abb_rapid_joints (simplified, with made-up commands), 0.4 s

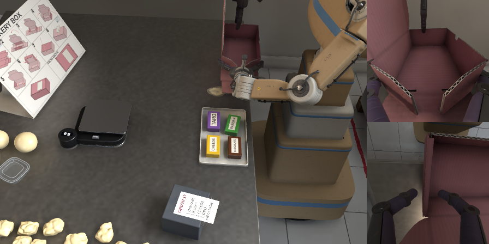R joints 93 29 -104 109 -71 -7 79, 375 -180 75, 8 10 -99, 0 100 10, 37, tips 0 -27 145, 0 26 146. L joints 35 26 -54 66 -52 31 102, 366 27 34, -1 -98 -22, -100 1 0, 126, tips 0 86 138, 0 -85 139. Torso joints 493. Base. Camera 538 1418 1114, 3 -69 -72, -100 -5 2
T_ROB_R: MoveAbsJ [92.6,28.8,-103.9,108.7,-70.5,-6.7,78.9], v10, fine, tool0;
T_ROB_R: g_MoveTo 36.8;
T_ROB_R: Set_thumb [0.0,-27.1,145.2];
T_ROB_R: Set_index [0.0,26.3,145.8];
T_ROB_L: MoveAbsJ [35.1,25.7,-54.1,66.4,-51.6,31.3,101.7], v10, fine, tool0;
T_ROB_L: g_MoveTo 126.1;
T_ROB_L: Set_thumb [0.0,86.2,137.9];
T_ROB_L: Set_index [0.0,-85.0,139.1];
Set_torso [493.3];
Set_base [0.0,0.0,0.0];

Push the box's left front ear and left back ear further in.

T_ROB_R: MoveAbsJ [95.7,30.5,-101.5,116.3,-66.5,-7.1,61.8], v150, fine, tool0;
T_ROB_R: g_MoveTo 27.0;
T_ROB_R: Set_thumb [0.0,-21.0,145.8];
T_ROB_R: Set_index [0.0,20.9,146.8];
T_ROB_L: MoveAbsJ [35.3,25.5,-54.4,65.7,-51.6,31.6,101.4], v10, fine, tool0;
T_ROB_L: Set_thumb [0.0,85.7,138.7];
T_ROB_L: Set_index [0.0,-84.3,139.3];
Set_torso [495.1];
Set_base [0.0,0.1,0.0];
